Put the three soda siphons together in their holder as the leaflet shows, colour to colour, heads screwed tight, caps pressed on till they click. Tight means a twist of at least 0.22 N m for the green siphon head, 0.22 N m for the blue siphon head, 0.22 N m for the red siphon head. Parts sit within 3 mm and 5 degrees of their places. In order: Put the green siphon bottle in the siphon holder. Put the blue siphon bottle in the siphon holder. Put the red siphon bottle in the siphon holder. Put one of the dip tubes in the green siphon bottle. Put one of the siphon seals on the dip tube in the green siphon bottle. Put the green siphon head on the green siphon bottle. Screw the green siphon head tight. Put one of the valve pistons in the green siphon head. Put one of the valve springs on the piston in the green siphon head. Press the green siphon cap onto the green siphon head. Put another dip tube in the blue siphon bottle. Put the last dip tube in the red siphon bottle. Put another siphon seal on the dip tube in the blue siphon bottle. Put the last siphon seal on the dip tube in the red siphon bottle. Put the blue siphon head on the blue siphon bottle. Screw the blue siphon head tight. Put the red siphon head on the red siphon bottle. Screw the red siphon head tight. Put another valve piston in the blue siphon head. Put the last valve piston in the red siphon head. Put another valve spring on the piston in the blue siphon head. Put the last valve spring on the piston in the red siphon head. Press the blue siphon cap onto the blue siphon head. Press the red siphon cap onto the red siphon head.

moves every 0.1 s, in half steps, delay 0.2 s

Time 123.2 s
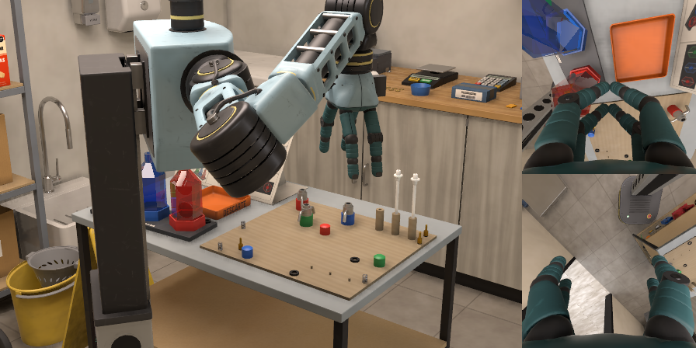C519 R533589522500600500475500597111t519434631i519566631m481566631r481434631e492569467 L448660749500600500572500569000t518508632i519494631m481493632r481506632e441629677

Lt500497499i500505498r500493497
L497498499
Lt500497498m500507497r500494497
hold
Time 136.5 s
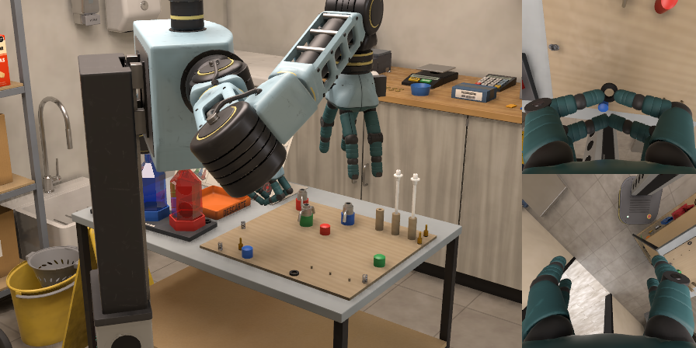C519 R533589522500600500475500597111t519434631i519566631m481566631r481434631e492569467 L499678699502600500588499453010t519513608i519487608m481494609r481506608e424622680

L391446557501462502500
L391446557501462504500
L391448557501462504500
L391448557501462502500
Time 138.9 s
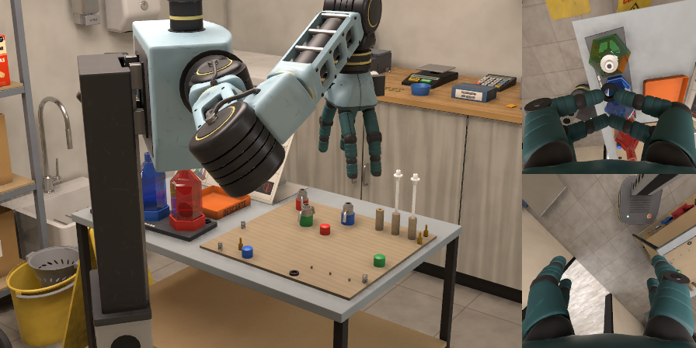C519 R533589522500600500475500597111t519434631i519566631m481566631r481434631e492569467 L398652757501600499573500568010t519513608i519487608m481494609r481506608e404602681

hold
hold
hold
hold
hold
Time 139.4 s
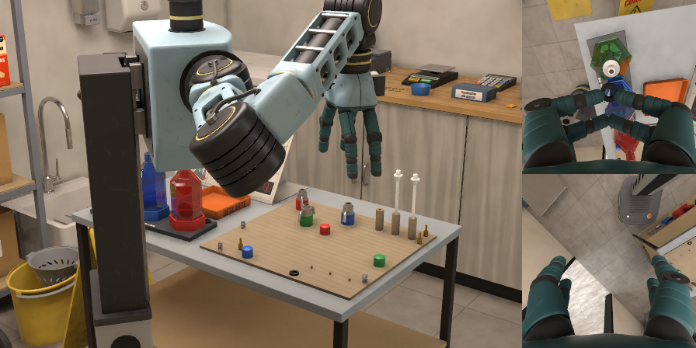C519 R533589522500600500475500597111t519434631i519566631m481566631r481434631e492569467 L397652757500600500573500568010t519513608i519487608m481494609r481506608e404602681

L504498499
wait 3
L500500500
L497502503
L493504509
L490506514
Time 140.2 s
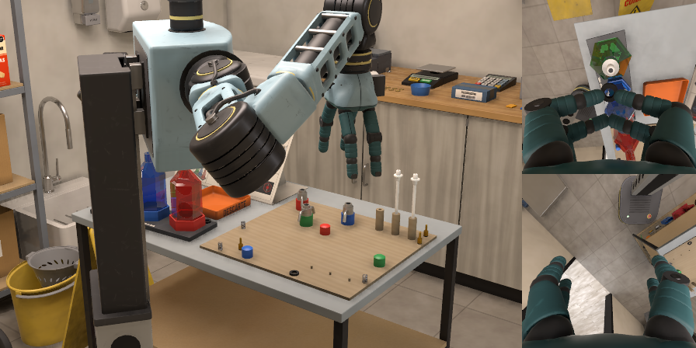C519 R533589522500600500475500597111t519434631i519566631m481566631r481434631e492569467 L398652757500600500573500569010t519513608i519487608m481494609r481506608e404602681

L489508517
L489508517
L490508514
L491506512
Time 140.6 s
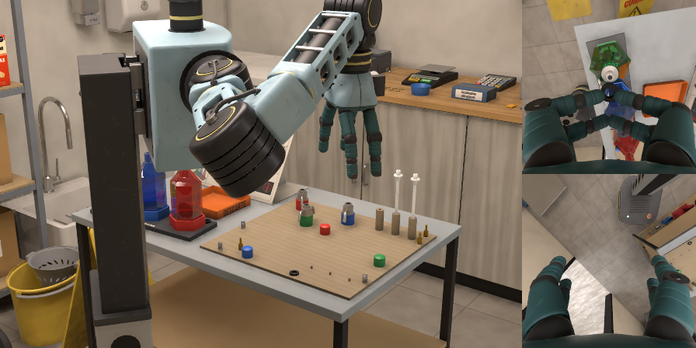C519 R533589522500600500475500597111t519434631i519566631m481566631r481434631e492569467 L396654759501600499573500569010t519513608i519487608m481494609r481506608e405601684

hold
L499502503
L500502500
hold
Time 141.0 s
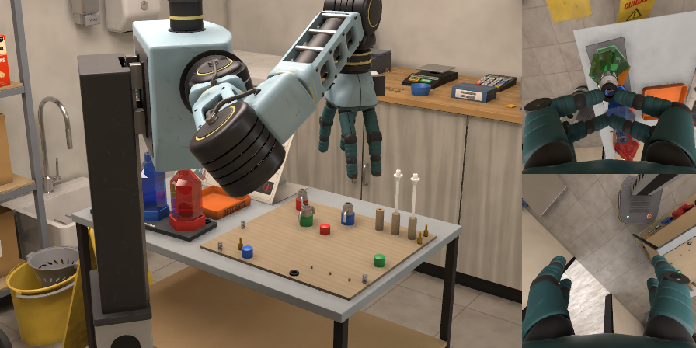C519 R533589522500600500475500597111t519434631i519566631m481566631r481434631e492569467 L394655761500600499573500569010t519513608i519487608m481494609r481506608e406600686

hold
hold
hold
hold
hold
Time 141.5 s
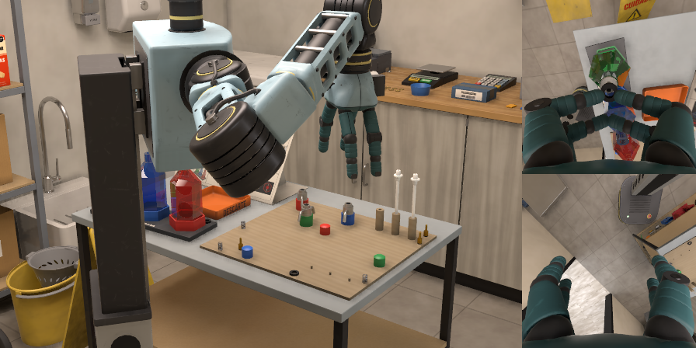C519 R533589522500600500475500597111t519434631i519566631m481566631r481434631e492569467 L394655761500600500573500568010t519513608i519487608m481494609r481506608e406600686

Lt500499500
hold
L500500500
L498500501500502500500
L498500501500508500500t500498499
L497502499500514500500
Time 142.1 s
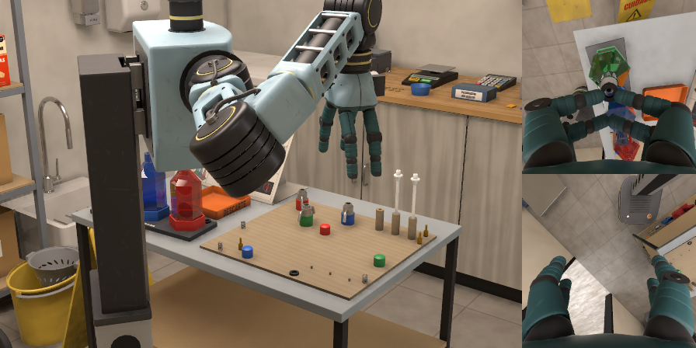C519 R533589522500600500475500597111t519434631i519566631m481566631r481434631e492569467 L394655761500600500573500568010t519513608i519487608m481494609r481506608e406600686

L497502497500520500500
L496502495500528500500i500503499m500504498
L496502495502536499500
L496502495502542499500e501504496
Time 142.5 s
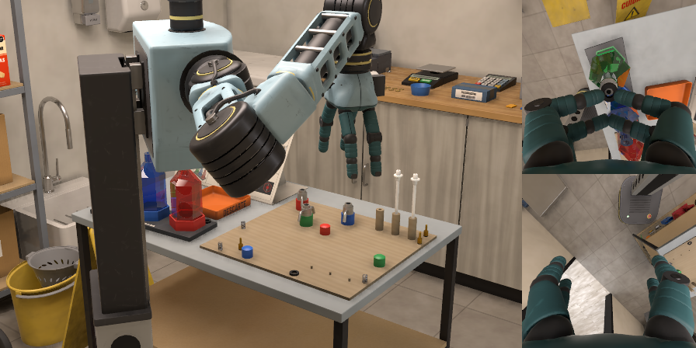C519 R533589522500600500475500597111t519434631i519566631m481566631r481434631e492569467 L394656761500600499580500561010t519513608i519487608m481494609r481506608e406600686

L494500496500544500500
L494502496500544500500
L495502498500544500500
L495502498500540500500
